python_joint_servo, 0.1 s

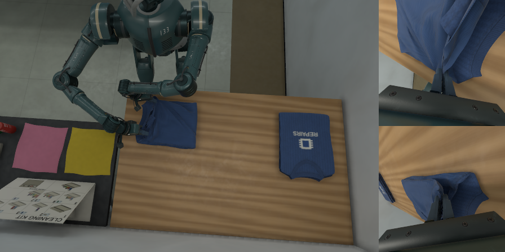R joints 71 40 -81 91 -82 59 -131, 505 -74 851, 5 57 -82, -7 -82 -58, 7. L joints 92 -12 -108 89 95 -101 96, 323 -35 845, 4 49 -87, -7 -87 -49, 4. Torso joints 344. Base. Camera 729 165 2018, -22 -1 -98, 2 100 -1
right.servo_j([1.242, 0.696, -1.411, 1.592, -1.436, 1.030, -2.290])
right.gripper.move(0.007)
left.servo_j([1.599, -0.209, -1.889, 1.561, 1.661, -1.758, 1.672])
left.gripper.move(0.004)
torso.move(0.344)
base.move(0.000, 0.000, 0.000)

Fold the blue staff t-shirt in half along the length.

right.servo_j([1.205, 0.723, -1.408, 1.591, -1.434, 1.000, -2.340])
left.servo_j([1.566, -0.265, -1.918, 1.492, 1.647, -1.763, 1.658])
left.gripper.move(0.000)
